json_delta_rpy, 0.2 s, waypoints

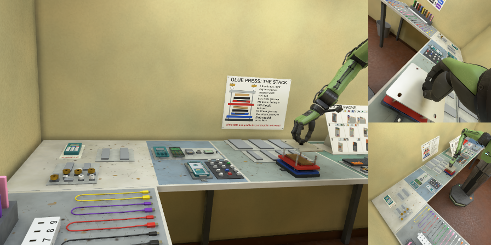R 270 -326 150, 1 -1 -100, 96 29 1, 23, tips 15 27 124, 24 66 125, 6 66 125, -10 43 55. Base. Camera 775 914 478, 3 -97 -23, -100 -5 7

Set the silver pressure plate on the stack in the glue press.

{"arm": {"position": {"x": -1.1, "y": 0.6, "z": -10.9}, "grip": 0.09, "thumb": {"thumb_x": 1.3, "thumb_y": 10.8, "thumb_z": -2.9}, "index": {"index_x": -1.0, "index_y": -6.6, "index_z": -1.2}, "middle": {"middle_x": 0.0, "middle_y": -3.2, "middle_z": -1.2}, "ring": {"ring_x": 0.0, "ring_y": 0.0, "ring_z": -0.1}}}
